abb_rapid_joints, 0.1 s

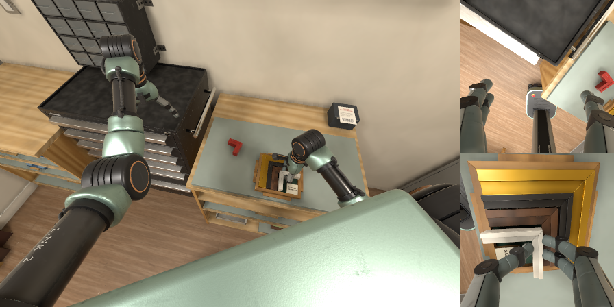R joints -12 30 118 27 -98 42, 374 -349 887, 9 -4 -100, 87 -48 9, 10, tips 0 -13 143, 12 14 145, -12 14 145. L joints 56 -16 58 -10 -115 99, 638 92 1082, 0 0 -100, 0 -100 0, 126, tips 0 75 145, 12 -74 147, -12 -74 147. Torso joints 808. Base. Camera 121 -23 1556, 52 -17 -84, -31 -95 0
T_ROB_R: MoveAbsJ [-11.7,30.1,117.6,26.6,-97.9,41.8], vmax, fine, tool0;
T_ROB_R: g_MoveTo 10.3;
T_ROB_R: Set_thumb [0.0,-13.5,143.1];
T_ROB_R: Set_index [11.5,14.2,145.2];
T_ROB_R: Set_middle [-11.5,13.6,145.1];
T_ROB_L: MoveAbsJ [56.2,-16.4,58.1,-10.0,-115.1,99.5], vmax, fine, tool0;
T_ROB_L: g_MoveTo 126.1;
T_ROB_L: Set_thumb [0.0,75.1,145.4];
T_ROB_L: Set_index [11.5,-74.1,146.5];
T_ROB_L: Set_middle [-11.5,-74.1,146.5];
Set_torso [807.9];
Set_base [0.0,0.0,0.0];

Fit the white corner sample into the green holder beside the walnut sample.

T_ROB_R: MoveAbsJ [-11.8,29.3,116.9,25.8,-97.3,41.1], vmax, fine, tool0;
T_ROB_R: g_MoveTo 0.0;
T_ROB_R: Set_thumb [0.0,3.5,135.0];
T_ROB_R: Set_index [11.5,0.8,139.9];
T_ROB_R: Set_middle [-11.5,-0.9,139.1];
Set_base [0.1,0.2,0.0];
